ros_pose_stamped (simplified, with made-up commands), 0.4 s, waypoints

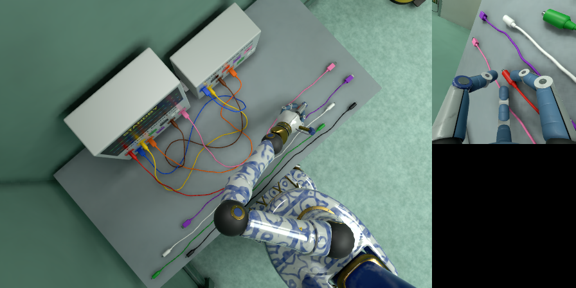R 415 -269 28, 9 -80 -59, -5 59 -81, 25, tips 0 -21 147, 18 10 147, -18 10 147. Base. Camera 454 126 1274, 6 -5 -100, -66 -75 0
pose: {position: {x: 0.4151, y: -0.2694, z: 0.0283}, orientation: {x: -0.045, y: 0.890, z: -0.452, w: 0.028}}
gripper: {position: 0.0252}
thumb: {thumb_x: 0.0000, thumb_y: -0.0207, thumb_z: 0.1470}
index: {index_x: 0.0177, index_y: 0.0102, index_z: 0.1466}
middle: {middle_x: -0.0179, middle_y: 0.0102, middle_z: 0.1466}
base: {forward: 0.0000, left: 0.0000, turn_left: 0.000}

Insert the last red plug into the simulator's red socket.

pose: {position: {x: 0.4147, y: -0.2741, z: 0.0140}, orientation: {x: -0.045, y: 0.891, z: -0.452, w: 0.029}}
gripper: {position: 0.0154}
thumb: {thumb_x: 0.0000, thumb_y: -0.0143, thumb_z: 0.1470}
index: {index_x: 0.0135, index_y: 0.0079, index_z: 0.1465}
middle: {middle_x: -0.0144, middle_y: 0.0087, middle_z: 0.1466}
base: {forward: 0.0001, left: 0.0000, turn_left: 0.000}
